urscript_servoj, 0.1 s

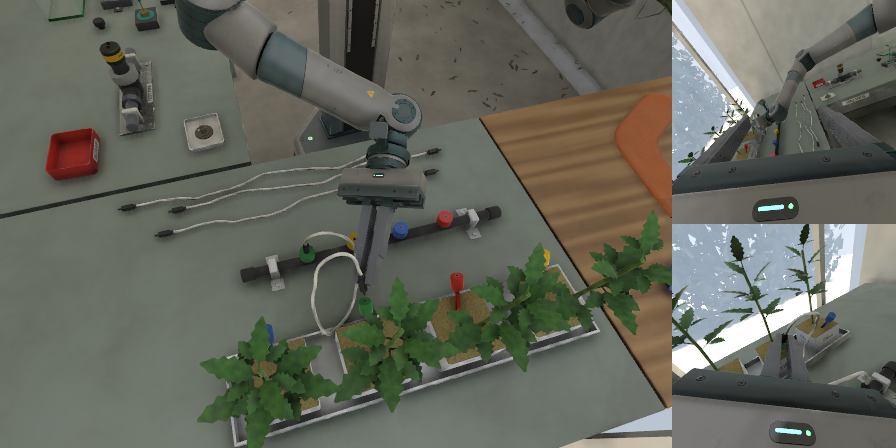R joints 81 37 -103 87 6 -79 -51, 862 -373 149, 82 -51 -27, -57 -74 -36, 10. L joints 45 26 -16 115 -80 74 -43, 563 41 355, 6 -98 -19, -95 0 -31, 128. Torso joints 733. Camera 1051 -489 676, -47 17 -87, 33 94 1
servoj([1.4078, 0.6481, -1.7910, 1.5216, 0.1033, -1.3841, -0.8953]) # right
rq_move(235) # right
servoj([0.7891, 0.4561, -0.2755, 1.9989, -1.3878, 1.2958, -0.7542]) # left
rq_move(0) # left
set_torso([0.733])

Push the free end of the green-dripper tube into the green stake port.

servoj([1.4059, 0.6479, -1.7913, 1.5146, 0.1019, -1.3776, -0.8947]) # right
rq_move(254) # right
